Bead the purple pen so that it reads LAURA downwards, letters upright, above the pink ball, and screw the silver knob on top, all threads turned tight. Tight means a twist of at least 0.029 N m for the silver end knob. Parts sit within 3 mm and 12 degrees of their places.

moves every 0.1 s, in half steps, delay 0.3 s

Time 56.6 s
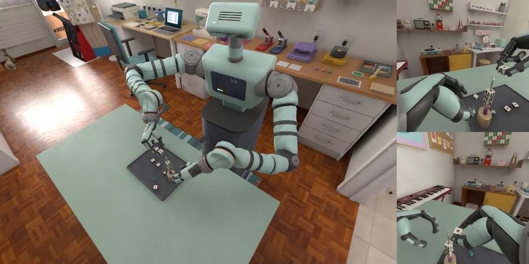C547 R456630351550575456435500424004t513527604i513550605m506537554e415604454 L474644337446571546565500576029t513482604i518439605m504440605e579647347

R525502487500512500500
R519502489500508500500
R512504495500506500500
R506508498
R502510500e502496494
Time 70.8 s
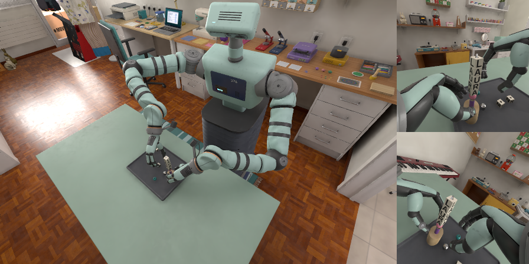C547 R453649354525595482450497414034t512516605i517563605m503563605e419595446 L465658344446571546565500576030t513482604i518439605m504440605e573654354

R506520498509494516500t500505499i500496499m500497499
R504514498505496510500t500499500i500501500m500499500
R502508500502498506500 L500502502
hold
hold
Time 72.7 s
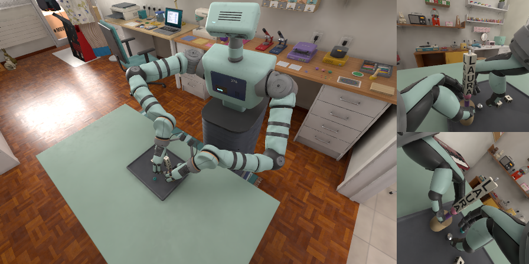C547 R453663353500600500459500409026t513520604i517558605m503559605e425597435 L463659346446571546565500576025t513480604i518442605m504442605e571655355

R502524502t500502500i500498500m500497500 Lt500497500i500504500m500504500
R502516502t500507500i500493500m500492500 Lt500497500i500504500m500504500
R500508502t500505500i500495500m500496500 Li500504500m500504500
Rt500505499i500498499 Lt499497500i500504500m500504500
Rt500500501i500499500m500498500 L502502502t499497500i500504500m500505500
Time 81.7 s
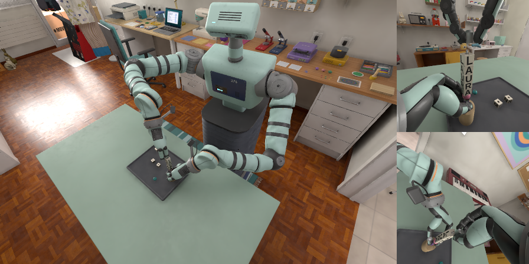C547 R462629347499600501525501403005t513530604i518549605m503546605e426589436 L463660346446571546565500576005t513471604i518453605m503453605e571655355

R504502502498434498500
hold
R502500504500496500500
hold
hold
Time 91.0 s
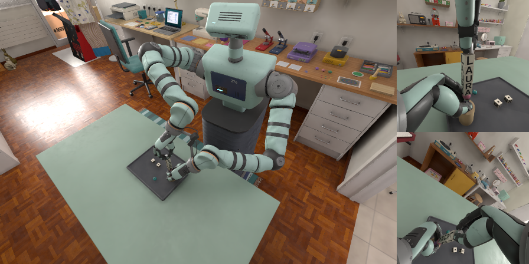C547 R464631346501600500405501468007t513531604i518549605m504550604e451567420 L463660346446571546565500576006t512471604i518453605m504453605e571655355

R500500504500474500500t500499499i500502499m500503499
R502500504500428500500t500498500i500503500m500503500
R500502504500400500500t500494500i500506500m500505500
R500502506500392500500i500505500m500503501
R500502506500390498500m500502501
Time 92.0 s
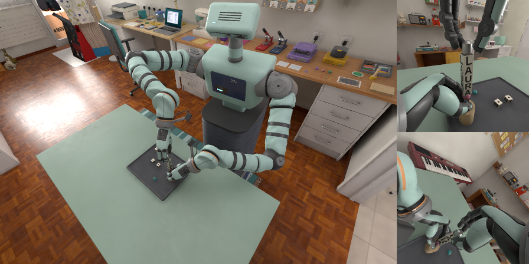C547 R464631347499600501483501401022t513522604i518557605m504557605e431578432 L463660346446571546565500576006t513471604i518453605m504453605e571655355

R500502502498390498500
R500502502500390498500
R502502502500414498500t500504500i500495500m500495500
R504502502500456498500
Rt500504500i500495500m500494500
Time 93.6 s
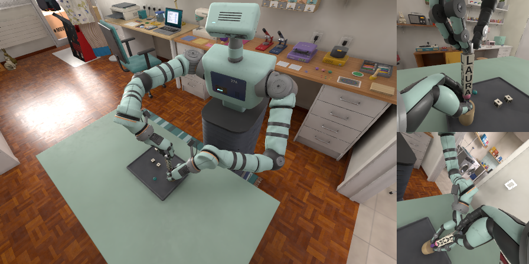C547 R463631347500600500592500461007t513528604i517548605m504548605e433600425 L463660346446571546565500576006t513471604i518453605m504453605e571655355

R504500502498610500500t500509497i499494498
R504500500498610500500t501511497
R504502498498610500500
R502502498498610500500
R502500500498610502500
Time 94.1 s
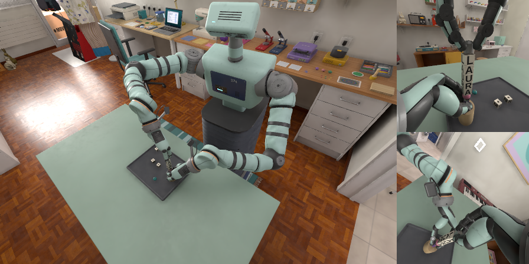C547 R463631347499600501548502412007t513528604i518547605m503548605e426589435 L463660346446571546565500576006t512471604i518453605m504453605e571655355

R500500500500610502500
R500502500500610502500t500510497i500495498e593448443
R500502500500610502500
R500500500500602504500t500507498i500496499m500497499
R500500502502564504500t500502500i500499500m500499500 Lt501493498i500505498
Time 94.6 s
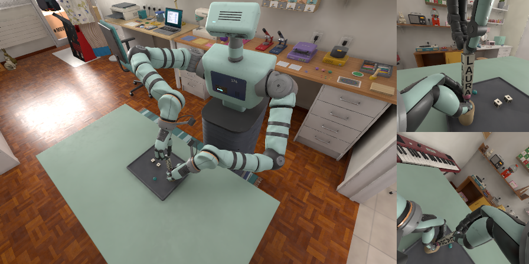C547 R463631346501600501440501420006t513529604i517547605m503548605e439572428 L463660346446571546565500576006t512471604i518453605m504453605e571655355

R502500502502524502500t500499500i500501500m500501500
Rt500499500i500501500m500501500
R500502504500492500500t500499500i499502500m500502500
R502502504500452500500t500498500i499503500m500503500
R502502504500412500500t500495500i500507500m500507500
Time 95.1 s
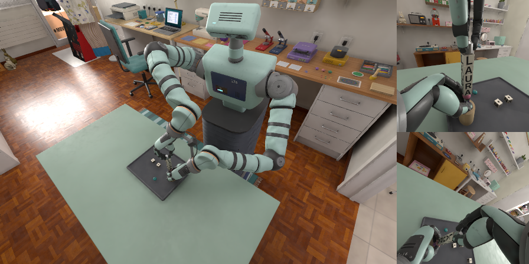C547 R463631345500600500402500479008t513527605i518548605m503549606e458566417 L463660346446571546565500576006t513471604i518454605m504453605e571655355

R500500506500394500500t500494500i500507500m500507500
R500500506498388498500t500496500
R502500506498388498500t500499500i500503500
R502502506498390500500e434560545
R500502504500390498500
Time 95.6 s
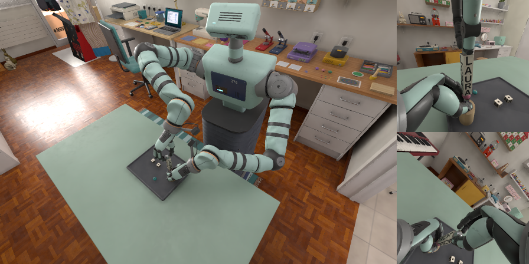C547 R464631346500600501421501438017t513524605i517553605m503554606e443570425 L463660346446571546565500576006t513471604i518453605m504453605e571655355

R498500504500390498500
R498500504498390498500
R498502504498390498500
R500502502500388498500
R502502502500396498500t500504500i500498500m501496500
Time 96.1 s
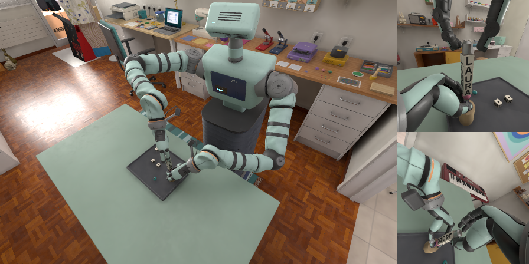C547 R464631347499600502524502403023t513521605i517557605m503557606e427586435 L463660346446571546565500576005t513471604i518454605m504453605e571655355

R504502502500434498500t500506500i500496500m501494500
R504502502500476498500t500506499i500496500m500494499
Rt500506500i500495500m500494499
Ri500495500
Rt500503500i500495500m500497500
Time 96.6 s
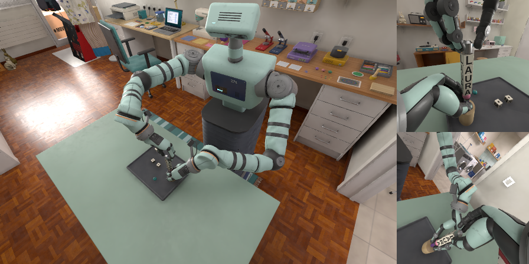C547 R463631347500600500591500459018t513524605i517555605m504554606e432599425 L463660346446571546565500576005t513471604i518454605m504453605e571655355

Rt500503498i500499499m500500499
Rt501508497i500497498m500499499
Rt501511496i500495498m500498499
R502502504500508500500i500494498m500497499
R502500504500548500500t501508498m500496499
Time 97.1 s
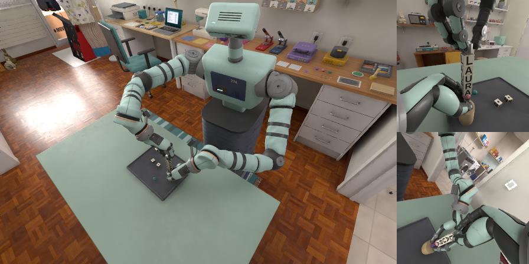C547 R463631347500600500592500461009t513528605i517550606m503549605e433599425 L463660346446571546565500576005t513471604i518454605m504453605e571655355

R500500504500588502500t500505499i500495499m500497499e459466552
R500500504498606502500t501507498
R502500504498610500500t501509497i499494498m501497499
R504500502498610498500t501510497
R506502500498610500500
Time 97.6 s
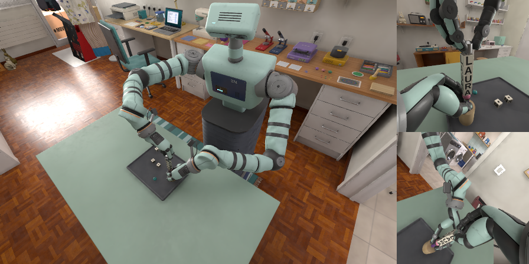C547 R463631347499600501573501432007t513530604i518550605m503549605e428596431 L463660346446571546565500576005t513471604i518454605m504453605e571655355

R504502500498610500500t501510496i500494498
R502500500498610502500m500496498
R502500502500610502500
R502500502500610502500
R502500500500610502500e607458439
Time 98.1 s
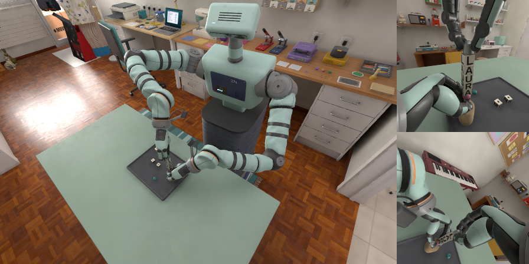C547 R464631347501600501477501403007t513530604i517550605m504549605e431577433 L463660346446571546565500576005t513471604i518454605m504453605e571655355

R502500500500602504500t501507498i499496499m500498499
R504498502500564504500t500503500i500499500m500499500
R502500502502524502500t500499500i500501500m500501500
Rt500499500i500501500m500501500
R500500504500492500500t500499500i500502500m500502500
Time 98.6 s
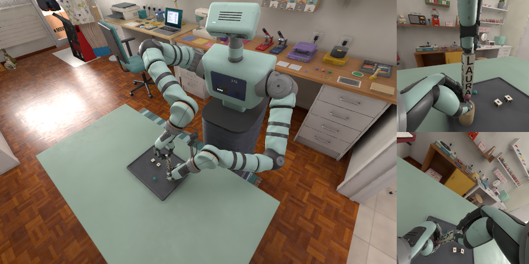C547 R463631347501600500405501468007t513530604i518550605m504549605e455565419 L463660346446571546565500576006t513471604i518454605m504453605e571655355

R502500504500452500500t500498500i500503500m500503500
R500502504500412500500t500495500i500505500m500506500
R498502506500394500500t500495500
R498502506500390498500t500496500
R500502504500390498500
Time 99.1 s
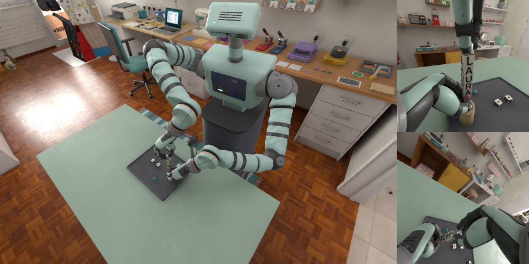C547 R464631346500600501404500471011t513528604i518552605m504551605e455565420 L463660346446571546565500576006t513471604i518454605m504453605e571655355

R500500504498388498500m500501500
R498500502498390498500t500499500
R498502502498390498500
R498502502500390498500
R498502500500390498500
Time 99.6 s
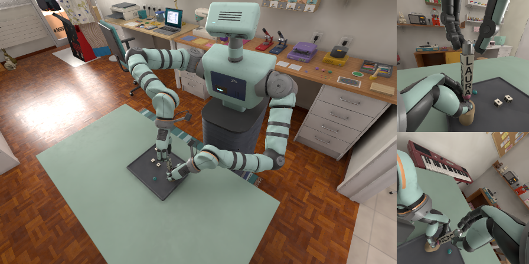C547 R464631347499600501483501401021t513523604i518557605m504556605e430578434 L463660346446571546565500576006t513471604i518454605m504453605e571655355

R502502500500390496500
R502502502498396496500t500502500i500498500m500498500
R504500502498434498500t500505500i500495500m500496500 L502500502
R504500502500476500500
R502500504t500504500i500495500m500496500
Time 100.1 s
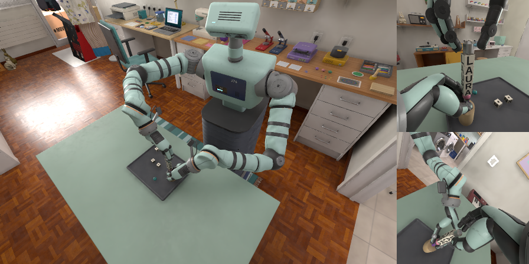C547 R463631347499600501576501436022t513522604i518557605m504557605e429596430 L463660346446571546565500576006t513471604i518454605m504453605e571655355

Rt500504500i500495500m500496500
Rm500496500
Rt500501500i500499500m500501500
Rt500503499i500497499m500501500
Rt501506498i500496498m500500499
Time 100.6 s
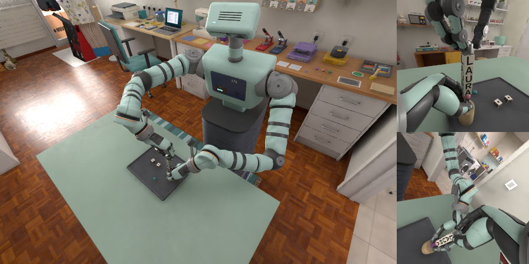C547 R463631347500600500592500461011t513527604i518551605m504552605e433598425 L463660346446571546565500576006t513471604i518454605m504453605e571655355

R502502504500508500500
R502502504500548500500t501507498i499495498m500497499
R500502502500588500500m500498500e461464548
R500502504498606500500t501507498i499494498m500498500
R502500504498610500500t501508498i500493498m500498500 Lt502493498
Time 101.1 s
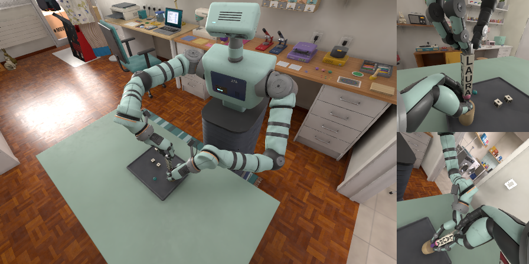C547 R463631347500600501591500459009t513529604i518549605m504551604e432598426 L463660346446571546565500576006t513471604i518454605m504453605e571655355

R504500504498610500500t501509497i500492498m500497499
R504502502498610500500t501511497
R504502502498608500500m500497499
R502500502500608502500t502511497
R502500502500610502500
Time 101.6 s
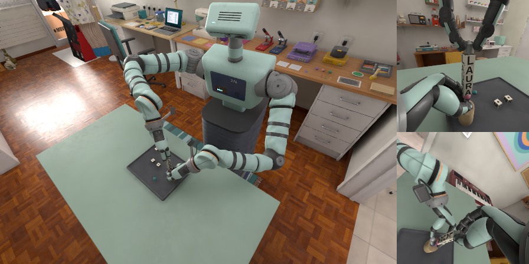C547 R463631347500600501529501404007t513529604i518548605m503550605e427583436 L463660346446571546565500576005t513471604i518454605m504453605e571655355

R502502500500612502500
R502502502502610502500
R502500502502602504500t502508498i499494498
R504500502500564504500t501503499i500498499m500499499
R504502502500524502500t500499500i500501500m500501500
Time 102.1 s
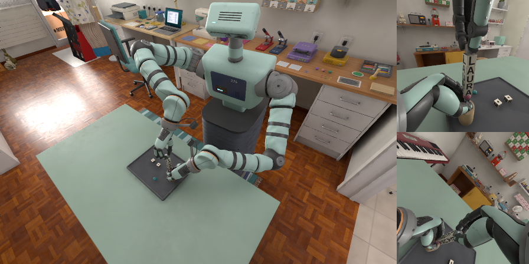C547 R463631347501600500424501434006t512530604i518548605m503550605e445567425 L463660346446571546565500576006t513471604i518454605m504453605e571655355

R500502504t500499500i500501500m500502500
R498500506500492500500t500499500i500502500m500502500
R500502504500452500500t500498500i500503500m500503500
R500502504502410500500t500494500i500507500m500506500
R500502504500394500500t500494500i500507500m500504500e403528553
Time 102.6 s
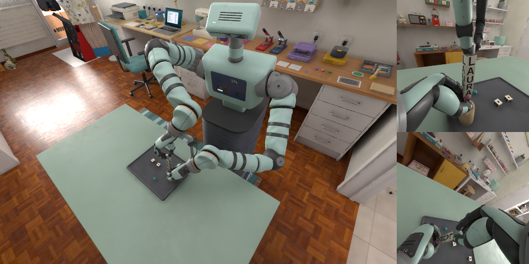C547 R464631347500600500402500479010t512528604i518549605m503551605e459564418 L463660346446571546565500576006t513471604i518454605m504453605e571655355

R498500504498390500500m500503500
R500500504500390498500t501498500i499502500
R500500504500388498500
R498502502498388498500
R498502500498390498500
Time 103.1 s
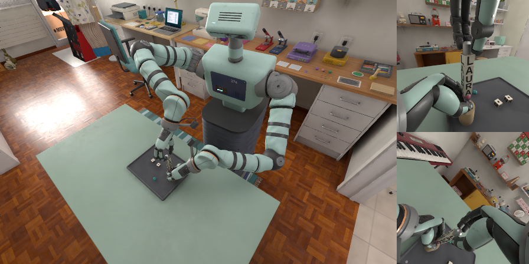C547 R464631347500600501444500417022t512522605i518557605m503556605e439570429 L463660346446571546565500576006t513471604i518454605m504453605e571655355

R498502500498392498500
R500502500500390498500
R500502502500388498500
R502502502498396498500t500503500i500497500m500498500
R504502502498434498500t500505500i500495500m500496500
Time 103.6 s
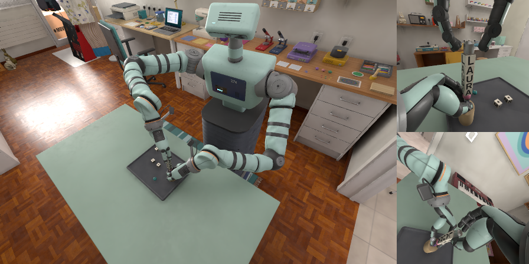C547 R463631347499600501544501410023t513522604i517557605m503557605e426588435 L463660346446571546565500576006t513471604i518454605m504453605e571655355

Rt500505500i500495500
Rt500505500i500495500m500496500 Lt500493498m500503499
Rt500504500i500495500m500496500
R502502504t500504500i500496500m500496500
Rt500501499i500498499m500501500
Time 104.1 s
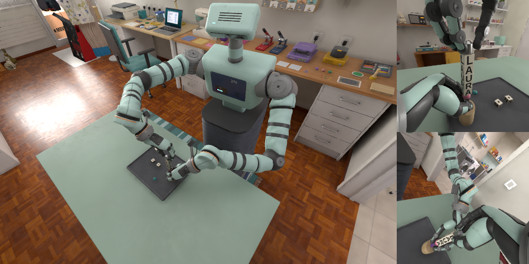C547 R463631347500600500592500460015t513526605i517553605m503554605e432598425 L463660346446571546565500576005t514471604i518454605m504453605e571655355

Rt500505498i500496498m500500499
hold
R502500502500508500500t501506499
R502500502500546500500t501505499i500496499e479480527
R502500504500588500500
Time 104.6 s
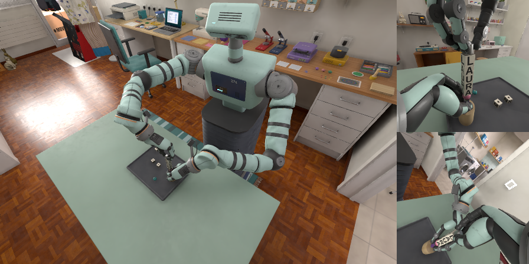C547 R463631347500600500592500460009t513529604i518550605m503551604e432598425 L463660346446571546565500576006t513471604i518454605m504453605e571655355

R502500506500606500500t501506498i499495499m500499500
R502500504498610500500t501507498i499494498m500498500
R504500500498610500500t502509497i499493498
R506500500498610500500t502510497
R504500500498610500500t502511496i500492497m501498499
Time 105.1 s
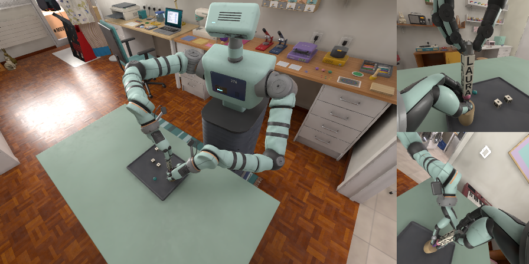C547 R463631347499600502548502412008t512530604i518550605m503551604e426591434 L463660346446571546565500576005t513471604i518454605m504453605e571655355

R502500500498610502500
R500500500500610502500e589436446
R500500498500610502500
R502498500500610504500
R502498502500604504500t502508497i499495498
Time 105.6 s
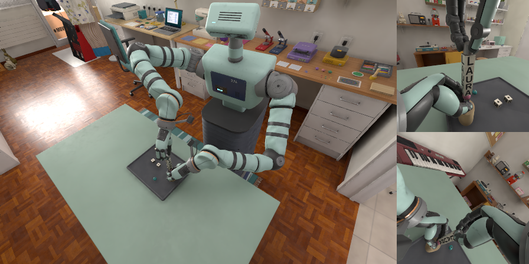C547 R464632347501600501449501414007t513530604i518549605m504550604e436571431 L463660346446571546565500576006t513471604i518454605m504453605e571655355

R502498502500566504500t501503500i500498500m500499500
Rt500499500i500501500m500501500
Rt500499500i500501500m500502500
R500500504500492500500t500499500i500502500m500502500
R500502504500454500500t500498500i500502500m500503500
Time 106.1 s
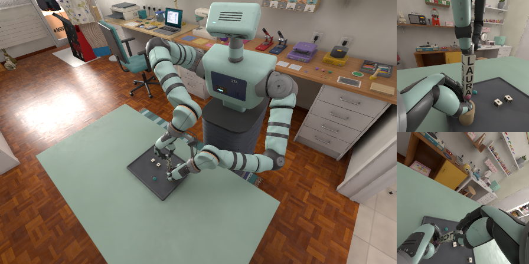C547 R464631346500600500402500478008t513529604i518550605m504550604e460563418 L463660346446570546565500576006t513471604i518454605m504453605e571655355

R500502504500412500500t500495500i500506500m500505500
R500502506500394498500t500495500
R500500506500390498500t500496500m500503501
R500500504500388500500t500497500
R498500504498390498500i499501500
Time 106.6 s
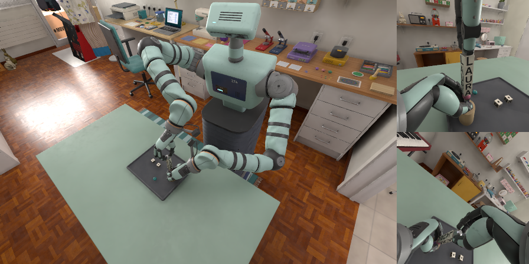C547 R464631347500600501421500438017t513525604i518554605m504555604e451564422 L463660346446571546565500576006t513471604i518454605m504453605e571655355

R498502504498390498500
R498502502498390498500
R498502502500390498500
R498502502500390498500
R500502502500390498500
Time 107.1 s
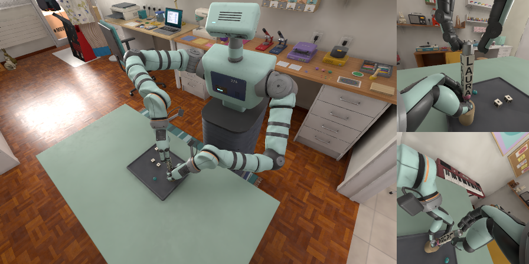C547 R464631347499600501504501400023t512522604i518557605m504557605e429579435 L463660346446571546565500576006t513471604i518454605m504453605e571655355

R500500502498396496500t500503500i500497500m500497500
R502500502498434496500t500505500i500495500m500495500
R504502502500476498500i500495500m500495500
Rt500504500i500495500m500495500
Rt500504500i500495500m500495500
